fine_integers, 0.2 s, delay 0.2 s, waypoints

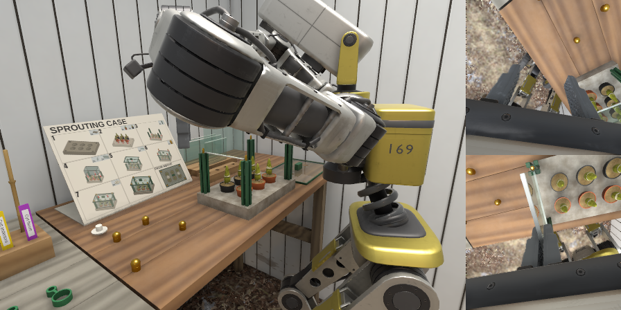R 355 12 1071, 0 -1 -100, -33 -95 0, 3. L 350 240 1061, 0 0 -100, 44 -90 0, 64. Base. Camera 93 696 1156, 31 -92 -25, -95 -32 -2
35544,1206,107051,30925,-5196,72,341,35002,23962,106142,-30600,-7052,-20,6445,0,0,0

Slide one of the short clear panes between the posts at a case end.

35544,1205,106651,30986,-5077,-68,46,34974,23939,106172,-30610,-7195,19,6445,-51,-8,2
